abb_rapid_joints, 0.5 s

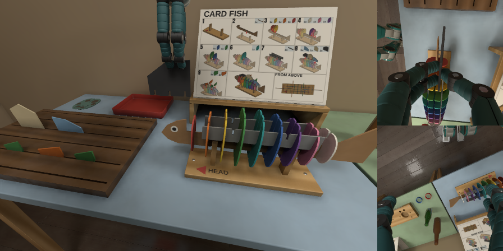R joints -17 147 61 98 -36 97 139, 316 -196 485, 0 0 -100, 0 100 0, 126, tips 0 -75 146, 12 74 147, -12 74 147. L joints 88 68 -70 103 -79 91 75, 442 233 233, -6 -2 -100, 93 37 -6, 0, tips 0 8 145, 12 -7 147, -12 -7 146. Torso joints 486. Base. Head 32 32. Camera 184 47 283, 72 44 -53, 52 -85 0
T_ROB_R: MoveAbsJ [-17.4,146.5,60.9,97.6,-36.5,97.1,138.7], vmax, fine, tool0;
T_ROB_R: g_MoveTo 126.1;
T_ROB_R: Set_thumb [0.0,-74.9,145.6];
T_ROB_R: Set_index [11.5,73.6,146.7];
T_ROB_R: Set_middle [-11.5,73.6,146.7];
T_ROB_L: MoveAbsJ [88.1,68.5,-70.0,102.5,-78.6,91.5,75.2], vmax, fine, tool0;
T_ROB_L: g_MoveTo 0.0;
T_ROB_L: Set_thumb [0.0,7.7,145.0];
T_ROB_L: Set_index [11.5,-6.9,146.8];
T_ROB_L: Set_middle [-11.5,-7.3,146.0];
Set_torso [486.5];
Set_base [0.0,0.0,0.0];
Set_head [31.6,32.1];

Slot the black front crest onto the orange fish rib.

T_ROB_R: MoveAbsJ [-17.4,146.5,60.9,97.6,-36.4,97.1,138.7], vmax, fine, tool0;
T_ROB_L: MoveAbsJ [92.1,54.8,-71.4,96.4,-80.4,91.2,83.0], vmax, fine, tool0;
T_ROB_L: Set_thumb [0.0,-6.4,138.4];
T_ROB_L: Set_index [11.5,4.8,141.8];
T_ROB_L: Set_middle [-11.5,2.5,141.6];
Set_base [0.1,0.1,0.0];
Set_head [31.5,32.0];
